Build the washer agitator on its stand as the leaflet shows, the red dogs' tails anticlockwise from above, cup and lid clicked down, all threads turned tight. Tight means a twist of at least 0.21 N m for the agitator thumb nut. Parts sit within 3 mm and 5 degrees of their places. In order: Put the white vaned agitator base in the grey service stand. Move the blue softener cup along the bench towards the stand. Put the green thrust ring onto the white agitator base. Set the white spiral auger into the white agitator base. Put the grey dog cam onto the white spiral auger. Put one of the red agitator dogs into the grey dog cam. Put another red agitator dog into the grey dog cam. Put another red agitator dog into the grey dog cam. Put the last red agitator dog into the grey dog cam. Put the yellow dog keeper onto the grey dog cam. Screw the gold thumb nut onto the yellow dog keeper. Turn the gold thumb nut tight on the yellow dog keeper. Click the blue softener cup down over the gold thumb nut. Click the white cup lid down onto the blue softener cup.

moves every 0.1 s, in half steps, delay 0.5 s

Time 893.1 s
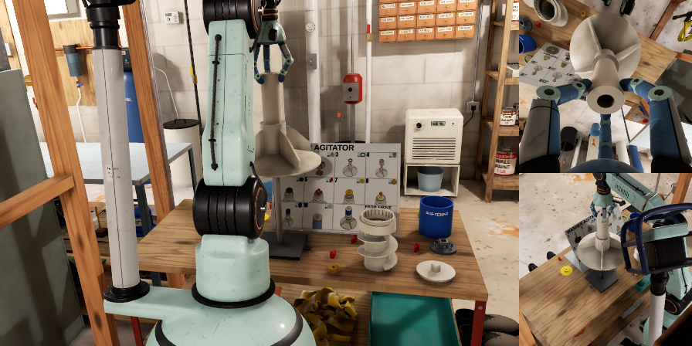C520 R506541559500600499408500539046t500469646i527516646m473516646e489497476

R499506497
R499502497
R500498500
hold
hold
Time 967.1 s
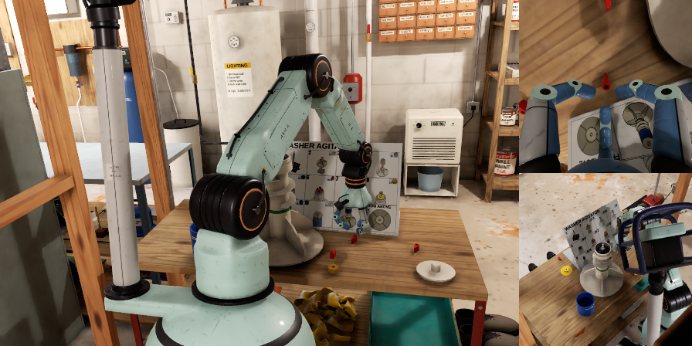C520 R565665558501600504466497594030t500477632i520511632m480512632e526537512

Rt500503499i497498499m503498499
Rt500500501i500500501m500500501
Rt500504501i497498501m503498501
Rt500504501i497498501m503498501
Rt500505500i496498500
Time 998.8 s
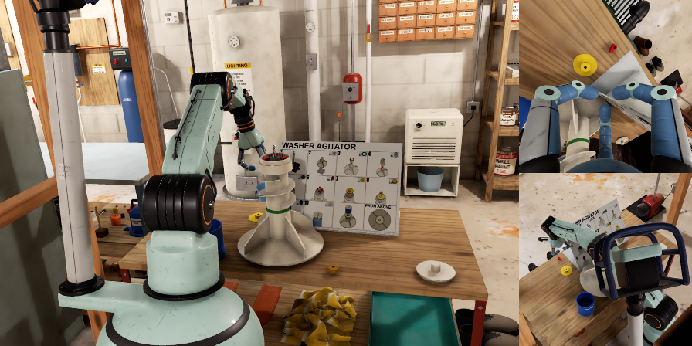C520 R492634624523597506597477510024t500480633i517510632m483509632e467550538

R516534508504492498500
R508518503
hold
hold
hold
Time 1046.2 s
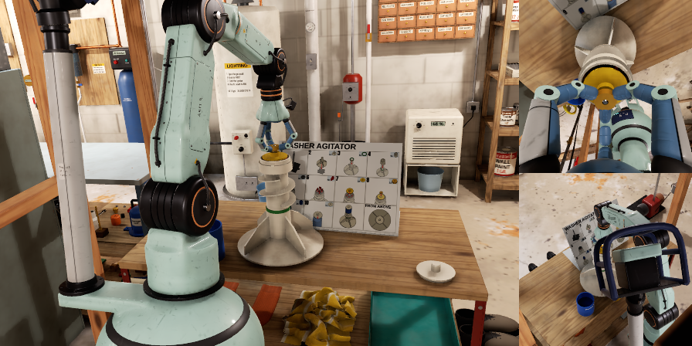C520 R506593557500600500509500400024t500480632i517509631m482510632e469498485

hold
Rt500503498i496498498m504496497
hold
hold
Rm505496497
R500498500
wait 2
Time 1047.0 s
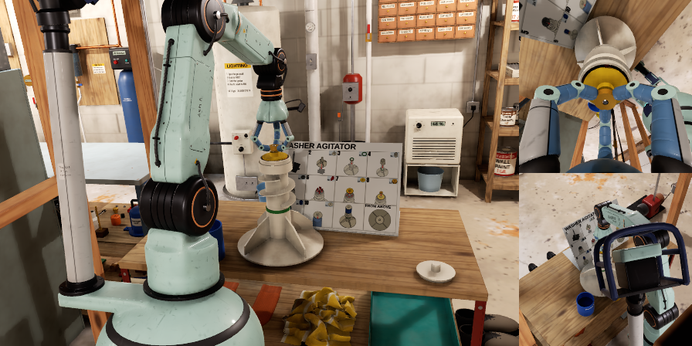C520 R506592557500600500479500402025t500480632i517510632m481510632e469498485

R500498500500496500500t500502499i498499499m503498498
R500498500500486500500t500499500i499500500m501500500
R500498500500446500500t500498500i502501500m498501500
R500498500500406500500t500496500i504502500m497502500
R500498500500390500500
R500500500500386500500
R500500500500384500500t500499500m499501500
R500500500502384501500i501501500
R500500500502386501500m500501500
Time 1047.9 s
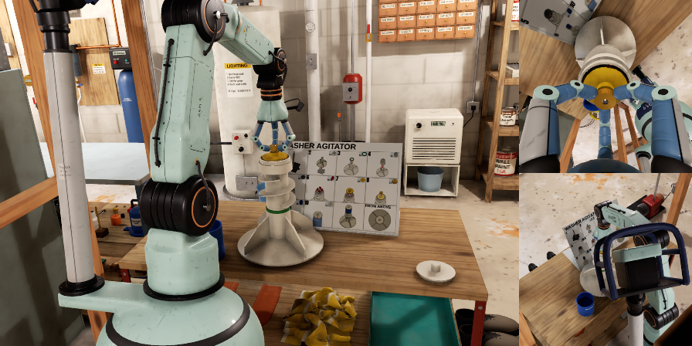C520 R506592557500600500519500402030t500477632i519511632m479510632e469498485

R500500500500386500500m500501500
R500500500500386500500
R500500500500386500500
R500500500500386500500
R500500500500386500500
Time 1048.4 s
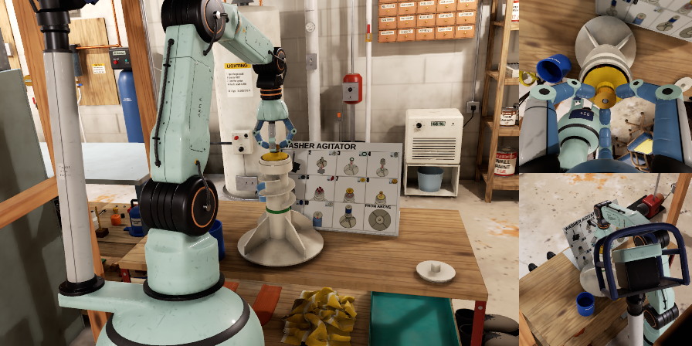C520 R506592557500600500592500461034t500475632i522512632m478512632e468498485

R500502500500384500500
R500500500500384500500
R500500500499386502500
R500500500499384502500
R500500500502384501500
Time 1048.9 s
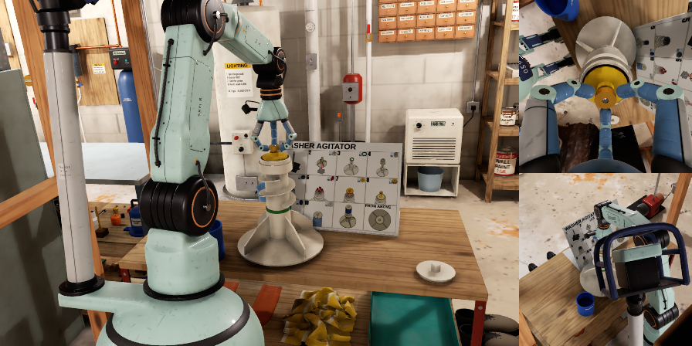C520 R506592557500600500577500564035t500475632i522513632m478513632e468498485

R500500500502386501500
R500500500500386500500
R500500500500384500500
R500500500500386500500
R500500500501386498500
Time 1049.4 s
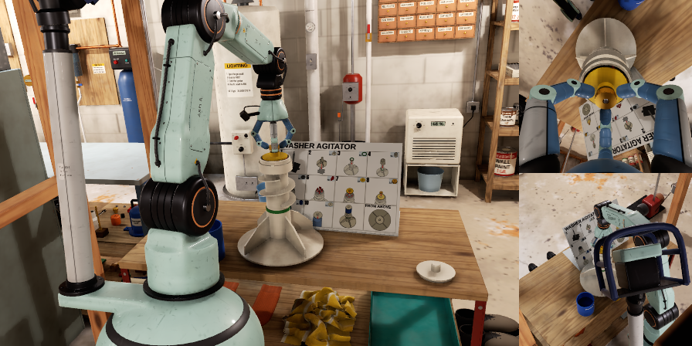C520 R506592557500600500477500597035t500475632i522513632m478513632e469498485

R500500500503386499500
R500500500502386501500
R500500500500384500500
R500500500500392500500
R500500500500434500500
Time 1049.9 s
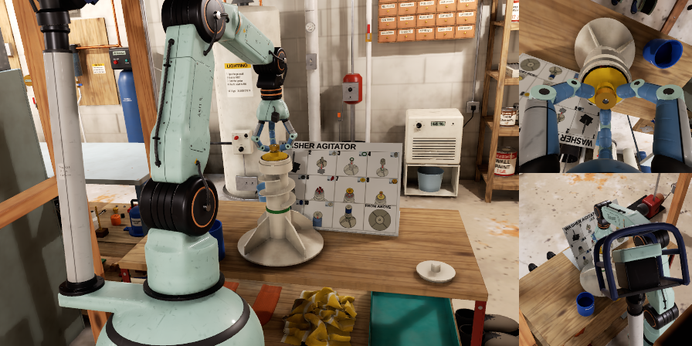C520 R506592557500600500403500524035t500475632i522513632m478513632e468498485

hold
hold
hold
hold
hold
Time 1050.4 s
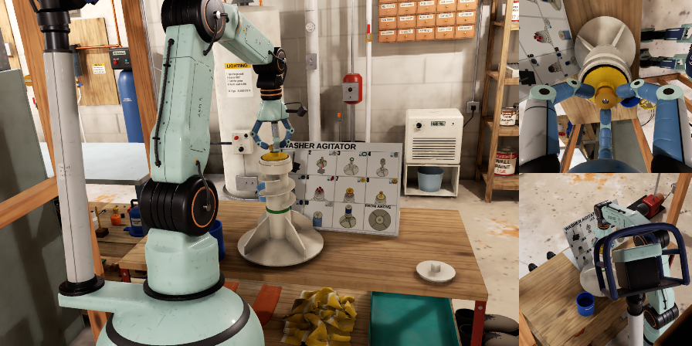C520 R506592557500600500429500429035t500475632i522513632m478513632e469498485

hold
R500502500
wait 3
Rt500505500i496498500m504498500
hold
Ri496498500m504498500
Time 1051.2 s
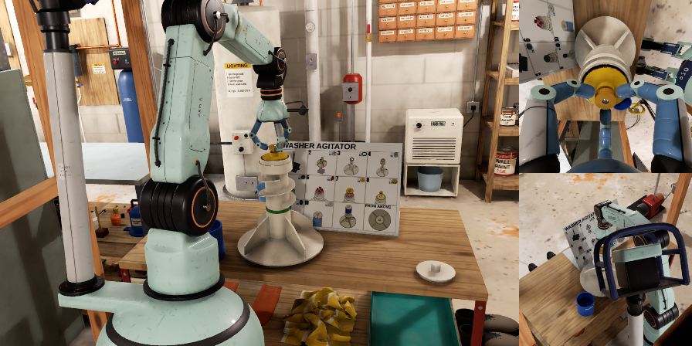C520 R506592557500600500432500427035t500475632i522513632m478513632e469498485

Rt500499500i499499499m501499499
Rt500501499i497498498m503498498
Rt500503498i495497497m506496496
R500500500500526500500i495497497
R500500500500572500500t500504498i494497497m507496497
R500498500500604500500m506496497
R500498500500614500500t500505498i493497496m507496496
R500500500498616499500i492496496m507495496
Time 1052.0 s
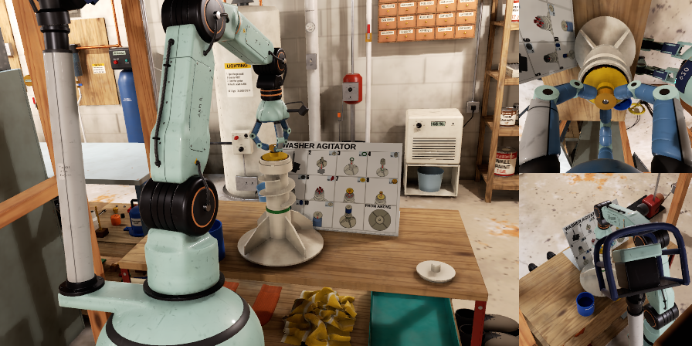C520 R506592557500600500432500427027t500478632i518511632m481511632e469498485

R500500500497616501500t500506497m508495495
R500500500500616500500
R500500500500614500500
R500498500500616500500
R500500500500616500500
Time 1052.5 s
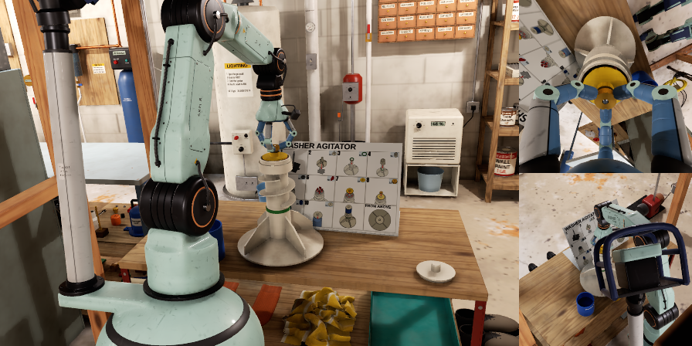C520 R506592557500600500400500499025t500480632i518510631m483511632e468498485

R500500500500616500500
R500498500500614500500
R500500500500616500500
R500500500500614500500
R500498500499616502500
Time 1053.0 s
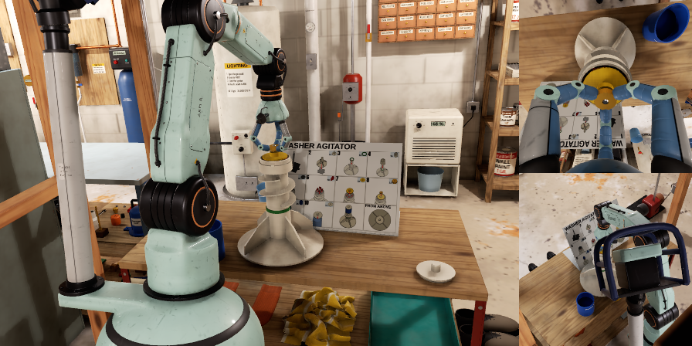C520 R506593557500600500454500589024t500480632i518510632m483510632e468498485

R500500500499616502500
R500500500500616500500
R500498500498614499500
R500500500498616499500
R500500500500614500500t500505497i491497495m507494495
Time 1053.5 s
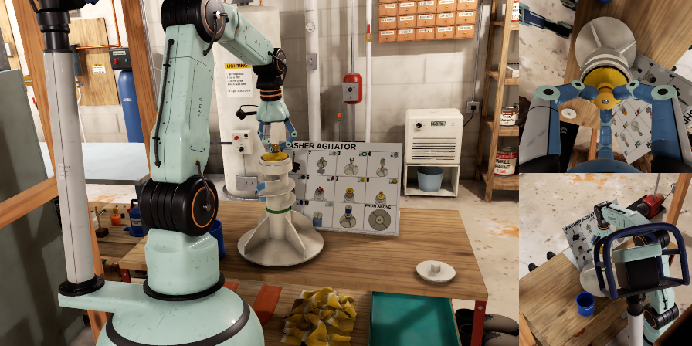C520 R506593557500600500558500581024t500480632i518510632m483510632e469499485

R500498500500614500500
R500500500498616499500
R500500500498616499500
R500498500501614498500
R500498500501616498500
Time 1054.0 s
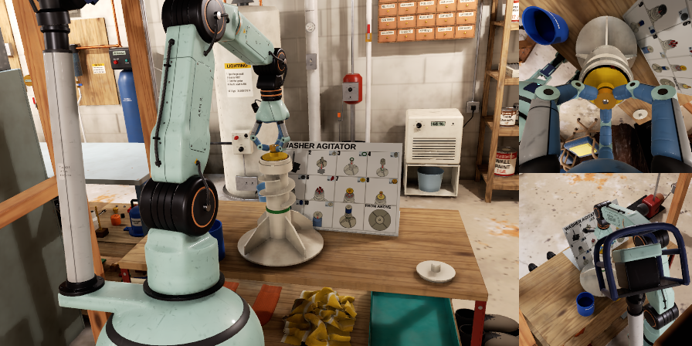C520 R506593557500600500599500483024t500480632i518510632m483510632e469499485

R500500500500614500500
R500500500499588502500
R500498500500542500500
hold
hold
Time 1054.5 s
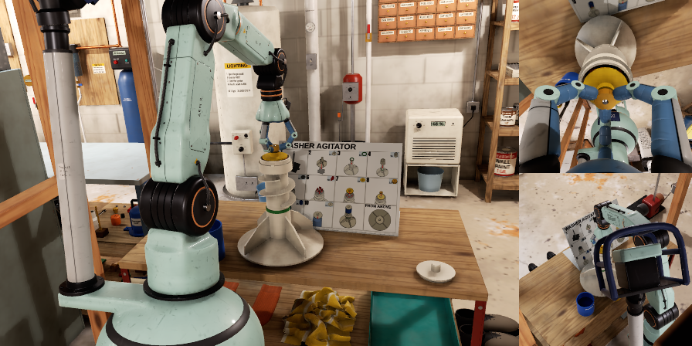C520 R506593557500600500529500404024t500480632i517510631m482510632e468498485

R500500500498496499500t500504498i494497497m506496497
R500498500500486500500t500501499i498499499m502499499
R500498500500446500500t500499500i501500500m499501500
R500500500500406500500t500497500i503501500m498502500
R500500500500388500500t500496500i504502500m497502500
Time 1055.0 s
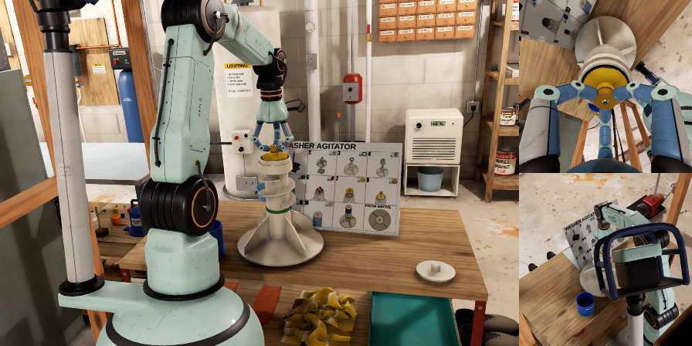C520 R506593557500600501478501402024t500480632i517510631m482510632e468498485

R500500500500386500500
R500500500500384500500
R500500500500386500500m499501500
R500500500499386502500
R500500500499384502500t500499501i501500501
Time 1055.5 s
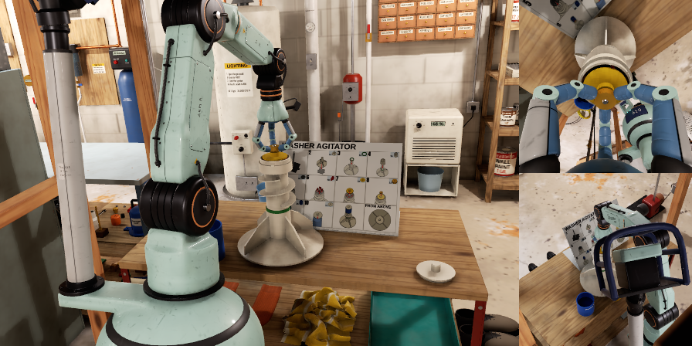C520 R506593557500600500528500404029t500477632i519512632m480511632e468498485

R500500500502386501500
R500500500502386501500
R500500500500384500500
R500500500500386500500
R500500500500386500500
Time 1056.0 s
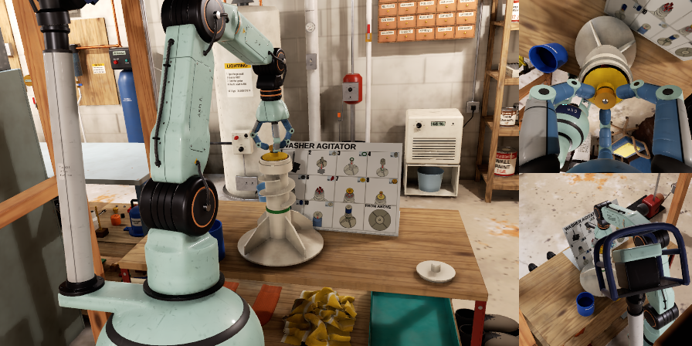C520 R506593557500600499598500482034t500475632i521513632m478512633e469499485

R500500500500386500500
R500500500500386500500
R500500500502386501500
R500500500502384501500
R500500500500386500500
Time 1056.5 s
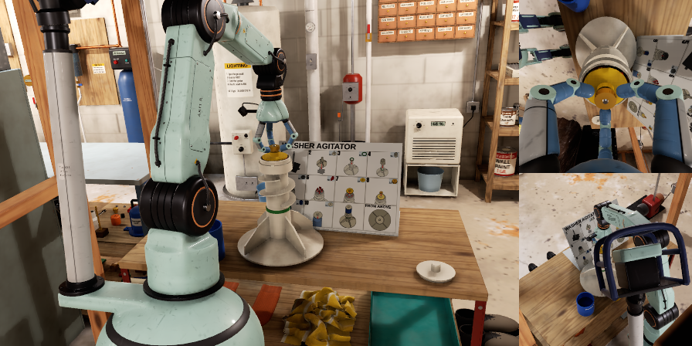C520 R506593557500600500560500580035t500474633i522513633m478512633e468498485

R500500500500386500500
R500500500500386500500
R500500500500386500500
R500500500500386500500
R500500500500384500500
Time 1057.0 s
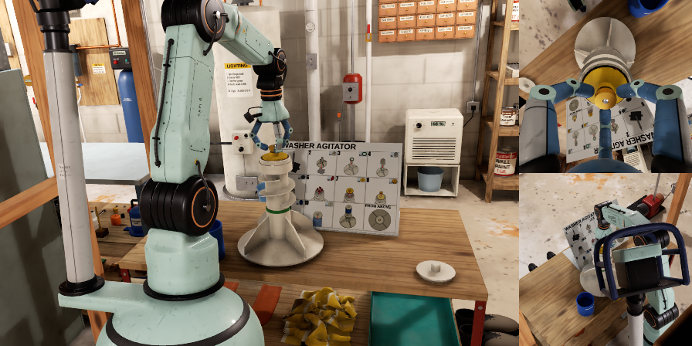C520 R506593557500600501456499590035t500474633i522513633m478512633e469498485

R500500500501384498500
R500500500503386499500
R500500500502392501500
R500500500500434500500
hold
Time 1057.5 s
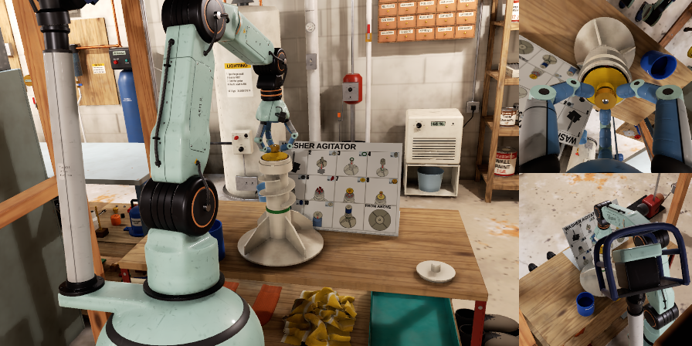C520 R506593557500600500400500502035t500474633i522513633m478512633e469499485

R500500500500498500500
hold
Rt500506500i495497500m504498500
hold
Rm504498500
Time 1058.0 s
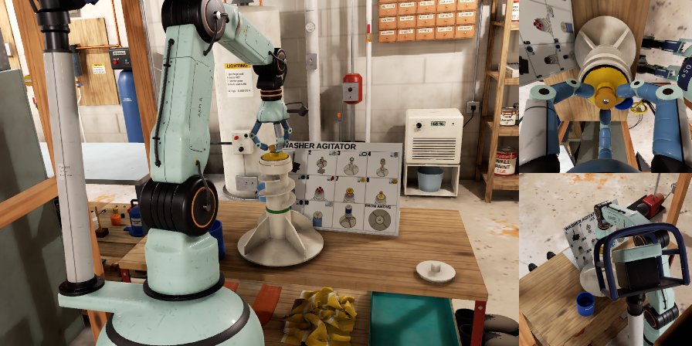C520 R506593557500600500432500427035t500474633i522513633m478512633e469498485

Rt500500499i498499498m502499499
Rt500501498i496497496m504498497
Rt500503497i494496495m506497496
R500500500500508500500i494497497
R500498500500548500500t500504498i494497497m506497497
R500498500500592500500
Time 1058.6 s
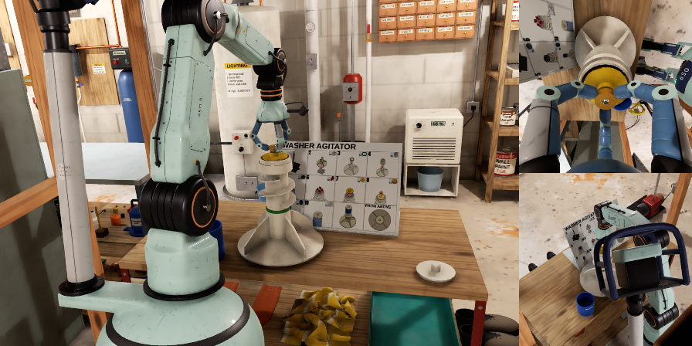C520 R506593557500600500432500427027t500478632i519511632m481511632e469499485

R500498500498612499500i493497496m505496497
R500498500498614499500t500504498i492497496m506495496
R500500500500614500500t500505498i491496496m507494496
R500500500500616500500i491496495
R500498500500616500500
R500498500500616500500
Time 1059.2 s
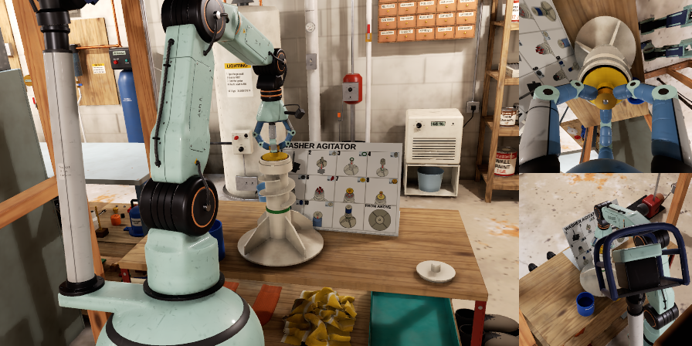C520 R506593557500600500401500488026t500479632i518510632m482511632e468499485

R500500500499614502500t500505497i491497495m507495495
R500500500499616502500
R500498500500616500500
R500498500500616500500
R500500500500616500500
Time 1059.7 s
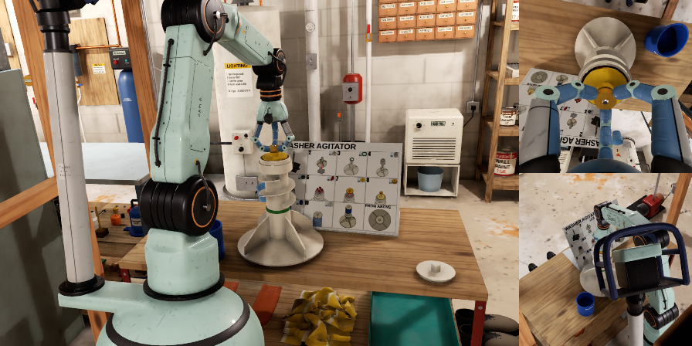C520 R506593557500600500435500576025t500479632i518509632m482510632e468498485

R500500500498616499500
R500498500498614499500
R500498500500614500500
R500498500500616500500
R500498500500616500500
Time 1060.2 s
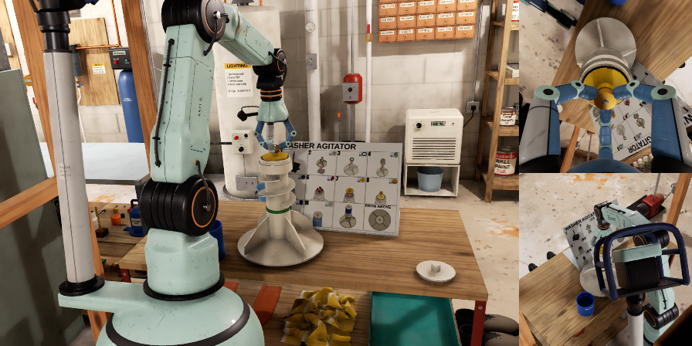C520 R506593557500600500540500592025t500480632i518510632m482510632e469499485

R500500500500616500500
R500500500500614500500
R500498500498614499500m507494495
R500498500498618499500
R500500500500616500500
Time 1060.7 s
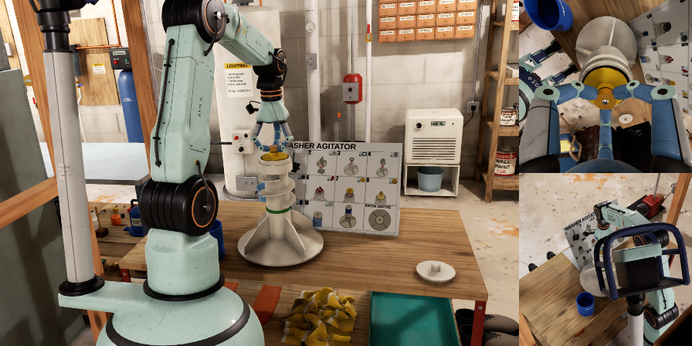C520 R506593557500600500600500505025t500480632i518510632m482510632e469499485

R500498500501616498500
R500498500498616499500
R500500500498608499500
R500498500500568500500
hold
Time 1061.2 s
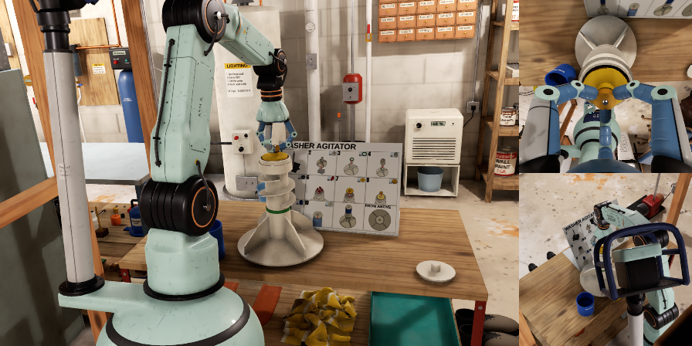C520 R506593557499600500550500413025t500480632i518510632m482510632e469499485

Rt500504498i492498496m506495496
Rt500503499i494499497m504495497
hold
Ri494498497
hold
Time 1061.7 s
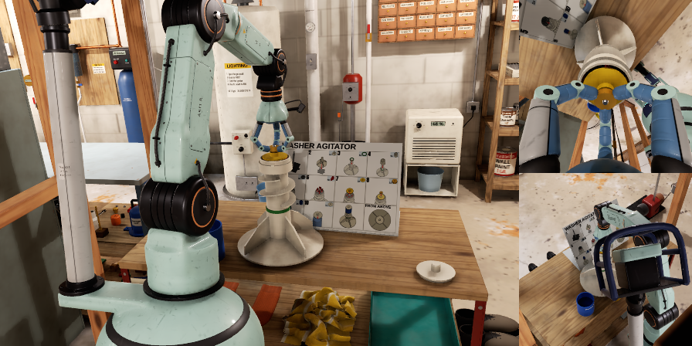C520 R506593557500600500478500402025t500480632i518510632m482510632e469499485

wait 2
R500498500500498500500t500502499i497499498m503498498
R500498500500486500500t500500499i499500500m501500500
R499498502500448500500t500498500i502501500m498501500
R498498499500412500500t500496500i504502500m497502500
R500500500500396500500
R500500500500392500500
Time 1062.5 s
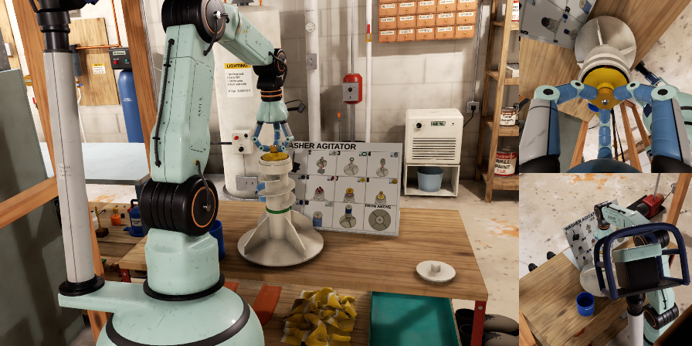C520 R506593557500600500479500402025t500479632i517511632m481509632e469498485

R500500500500390500500
R500500500500390500500t500499500i501500500m500501500
R500500500500390500500
R500500500502392501500m500501500
R500500500502394501500
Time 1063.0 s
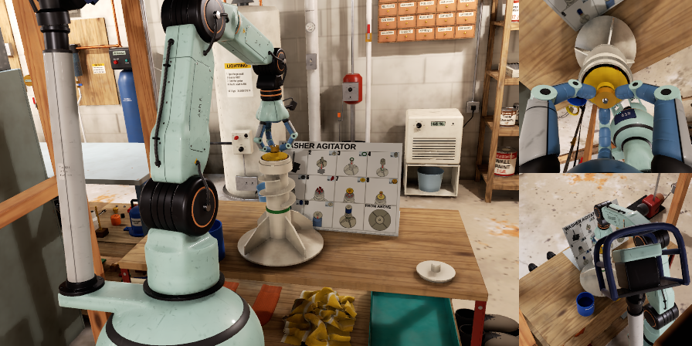C520 R506593557500600500545500411033t500475632i521513632m478511632e469499485

R500500500500394500500
R500502500500390500500
R500502500500390500500
R500500500500392500500
R500500500500392500500
